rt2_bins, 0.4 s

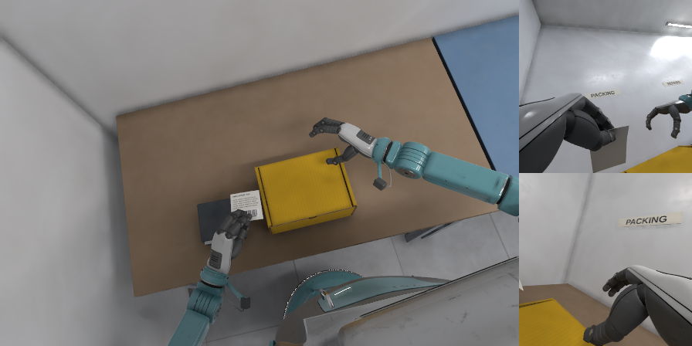R 489 -19 177, 20 70 -69, 80 29 53, 70, tips 15 4 124, 21 89 125, 4 89 125. L 342 212 206, 65 -66 -37, -50 -1 -86, 0, tips 15 -42 124, 21 -53 125, 4 -55 125. Base. Camera 131 133 1096, 34 2 -94, -22 -97 -10

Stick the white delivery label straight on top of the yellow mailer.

0 128 128 128 128 128 128 69 128 128 128 128 128 128 128 128 128 151 52 131 121 128 137 255 128 128 128 128 128 128 128 129 127 128 128 128
